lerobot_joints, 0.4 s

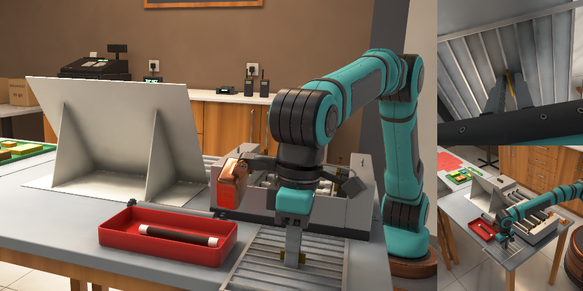R joints -12 34 66 0 80 72, 962 187 -7, 0 0 -100, 87 49 0, 17. Camera 1440 533 296, -65 -73 -21, -75 67 3
{"j1.pos": -11.8, "j2.pos": 33.8, "j3.pos": 65.6, "j4.pos": -0.2, "j5.pos": 80.4, "j6.pos": 72.3, "grip.pos": 15}

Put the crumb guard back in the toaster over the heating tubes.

{"j1.pos": -11.8, "j2.pos": 33.8, "j3.pos": 65.0, "j4.pos": -0.3, "j5.pos": 81.1, "j6.pos": 72.3, "grip.pos": 0}
